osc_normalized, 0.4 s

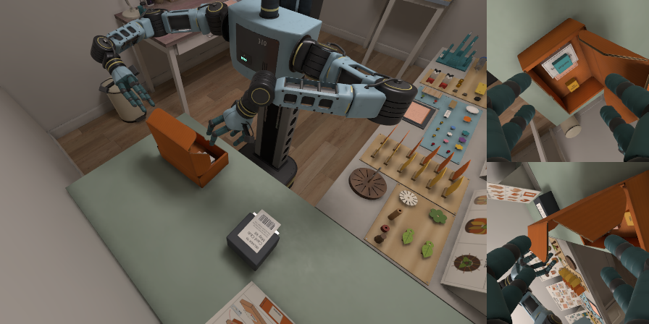R 523 -160 233, 6 86 -51, -40 -45 -80, 69, tips 19 -43 131, 19 43 131, -19 43 131, -19 -43 131. L 436 144 213, 30 -40 -87, 82 -36 45, 70, tips 19 43 131, 19 -43 131, -19 -43 131, -19 43 131. Base. Camera 756 515 752, -44 -39 -81, -67 74 0

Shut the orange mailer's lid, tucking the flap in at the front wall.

[0.090, 0.134, -0.098, -0.142, -0.003, 0.412, -0.24, 0.000, 0.000, 0.000, 0.000, 0.000, 0.000, 0.000, 0.000, 0.000, 0.000, 0.000, 0.000, 0.245, 0.033, 0.053, -0.256, -0.087, -0.594, -0.26, 0.000, 0.000, 0.000, 0.000, 0.000, 0.000, 0.000, 0.000, 0.000, 0.000, 0.000, 0.000, 0.000, 0.000, 0.000]
